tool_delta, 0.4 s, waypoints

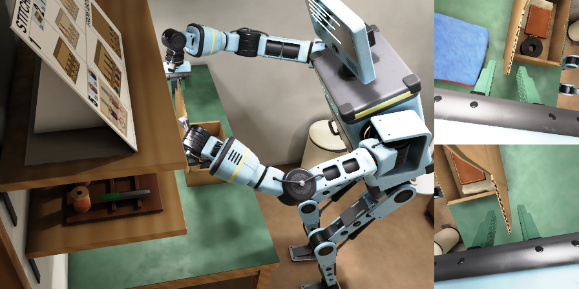R -103 1056 1398, 5 96 -26, -98 0 -18, 35. L -39 1048 1056, -10 84 53, 98 0 18, 35. Base. Camera 1255, 3 68 73, 100 -5 0

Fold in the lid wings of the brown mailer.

R500499509500499501500 L500501509500500500500 B500500500
